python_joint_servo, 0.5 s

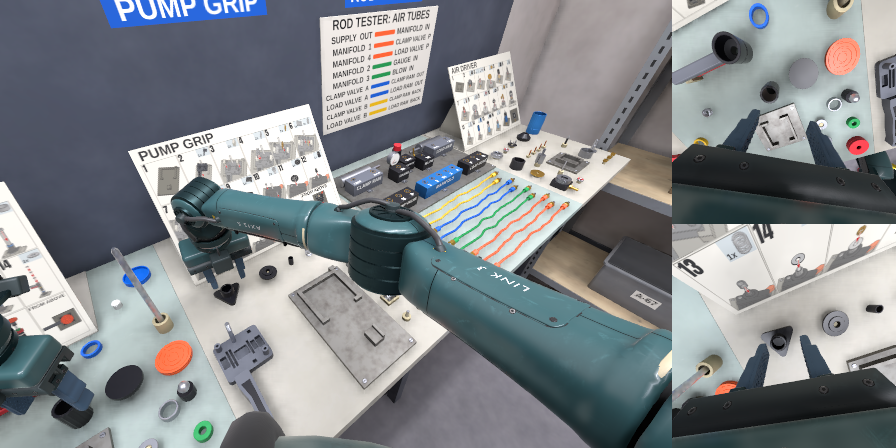R joints 74 -14 -83 39 -114 79 -142, 554 101 55, 13 3 -99, 28 -96 1, 44. L joints 110 73 -124 128 -95 74 -136, 343 301 111, 1 0 -100, -17 -99 0, 66. Torso joints 381. Base. Camera 112 -20 538, 74 -18 -65, -23 -97 0
right.servo_j([1.285, -0.251, -1.450, 0.687, -1.989, 1.378, -2.472])
right.gripper.move(0.044)
left.servo_j([1.916, 1.275, -2.170, 2.225, -1.661, 1.296, -2.379])
left.gripper.move(0.066)
torso.move(0.381)
base.move(0.000, 0.000, 0.000)

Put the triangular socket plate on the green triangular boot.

right.servo_j([1.265, -0.288, -1.462, 0.627, -1.997, 1.342, -2.485])
left.servo_j([1.916, 1.277, -2.170, 2.225, -1.660, 1.295, -2.381])
